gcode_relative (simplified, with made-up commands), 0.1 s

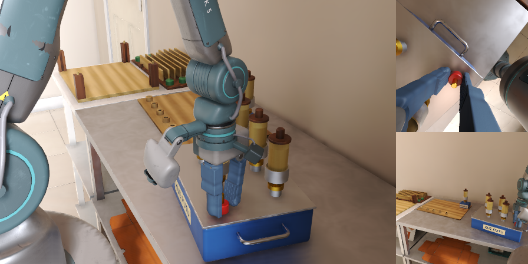R 333 215 105, 0 0 -100, -82 -58 0, 26. Base. Camera 234 -446 572, 9 90 -43, 99 -10 -1

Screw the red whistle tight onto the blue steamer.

G91 G1 X-0.7 Y0.8 Z0.0 A-0.1 B0.4 C-4.8 S1.0
